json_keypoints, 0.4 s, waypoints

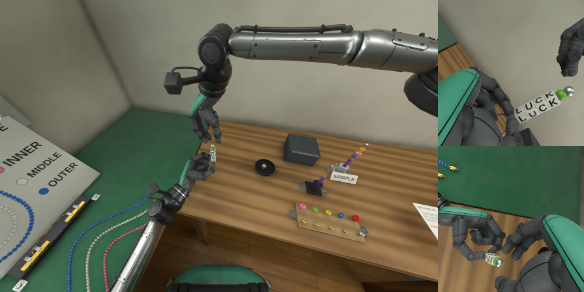R 450 21 998, -24 -33 -91, 59 70 -41, 29, tips 15 25 124, 24 68 125, 6 69 125, -10 41 66, -22 40 59. L 452 12 892, 26 -95 19, -97 -26 0, 0, tips 18 -36 107, 19 -55 109, 7 -45 63, -10 -43 56, -22 -42 51. Base. Head 0 38. Camera 147 0 1281, 69 0 -72, 0 -100 0
{"right": {"points": [478.8, 60.4, 1107.1, 435.2, 3.7, 1007.7, 464.1, 37.8, 987.6], "thumb": [15.3, 24.6, 124.2], "index": [24.0, 68.4, 125.1], "middle": [5.8, 68.7, 125.0], "ring": [-9.6, 40.5, 65.7], "little": [-21.7, 39.6, 59.4]}, "left": {"points": [420.9, 126.0, 868.8, 441.9, 9.7, 891.9, 461.2, 14.9, 891.8], "thumb": [17.7, -36.4, 106.8], "index": [18.6, -54.9, 108.5], "middle": [6.7, -45.1, 63.2], "ring": [-10.1, -43.0, 56.2], "little": [-22.0, -41.6, 50.9]}, "base": [0.0, 0.0, 0.000], "head": [0.001, 0.663]}

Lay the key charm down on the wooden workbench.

{"right": {"points": [478.8, 41.7, 1131.7, 432.4, -16.4, 1032.6, 470.2, 25.8, 1009.1], "thumb": [15.3, 18.6, 124.2], "index": [24.0, 75.4, 125.1], "middle": [6.8, 74.7, 125.0], "little": [-21.3, 39.0, 58.6]}, "left": {"points": [420.9, 126.0, 868.9, 441.9, 9.7, 891.9, 461.2, 14.9, 891.8], "thumb": [17.1, -40.5, 105.5], "index": [19.5, -49.2, 104.8], "middle": [6.7, -44.1, 64.2], "ring": [-10.1, -42.5, 57.1], "little": [-21.0, -41.6, 51.9]}}
